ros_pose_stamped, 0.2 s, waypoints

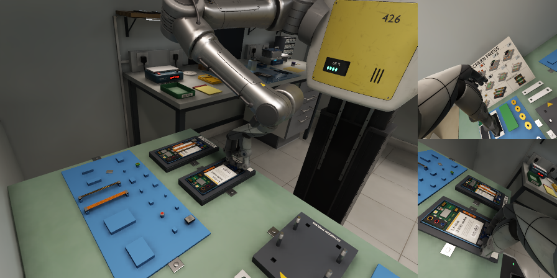R 407 -122 829, 17 16 -97, -6 -98 -18, 3, tips 17 37 122, 18 65 124, 7 46 80, -11 44 71. L 589 306 1112, 0 0 -100, -100 0 0, 104, tips 9 10 133, 25 -112 135, 7 -113 135, -11 -113 131. Base. Camera 849 219 1229, -60 -63 -50, -75 65 7
right_pose: {position: {x: 0.4074, y: -0.1220, z: 0.8291}, orientation: {x: -0.992, y: 0.036, z: -0.082, w: 0.086}}
right_gripper: {position: 0.0028}
right_thumb: {thumb_x: 0.0174, thumb_y: 0.0368, thumb_z: 0.1221}
right_index: {index_x: 0.0185, index_y: 0.0651, index_z: 0.1241}
right_middle: {middle_x: 0.0071, middle_y: 0.0465, middle_z: 0.0796}
right_ring: {ring_x: -0.0107, ring_y: 0.0438, ring_z: 0.0711}
left_pose: {position: {x: 0.5891, y: 0.3063, z: 1.1115}, orientation: {x: 0.707, y: -0.707, z: 0.000, w: 0.001}}
left_gripper: {position: 0.1037}
left_thumb: {thumb_x: 0.0088, thumb_y: 0.0099, thumb_z: 0.1331}
left_index: {index_x: 0.0249, index_y: -0.1125, index_z: 0.1349}
left_middle: {middle_x: 0.0065, middle_y: -0.1126, middle_z: 0.1353}
left_ring: {ring_x: -0.0114, ring_y: -0.1132, ring_z: 0.1313}
base: {forward: 0.0000, left: 0.0000, turn_left: 0.000}

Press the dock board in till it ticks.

right_pose: {position: {x: 0.4086, y: -0.1190, z: 0.8260}, orientation: {x: -0.989, y: 0.030, z: -0.079, w: 0.118}}
right_gripper: {position: 0.0030}
right_thumb: {thumb_x: 0.0171, thumb_y: 0.0367, thumb_z: 0.1220}
right_index: {index_x: 0.0184, index_y: 0.0647, index_z: 0.1239}
right_middle: {middle_x: 0.0066, middle_y: 0.0467, middle_z: 0.0796}
right_ring: {ring_x: -0.0107, ring_y: 0.0438, ring_z: 0.0712}
left_pose: {position: {x: 0.5891, y: 0.3061, z: 1.1116}, orientation: {x: 0.707, y: -0.707, z: 0.000, w: 0.001}}
base: {forward: 0.0000, left: -0.0002, turn_left: 0.000}
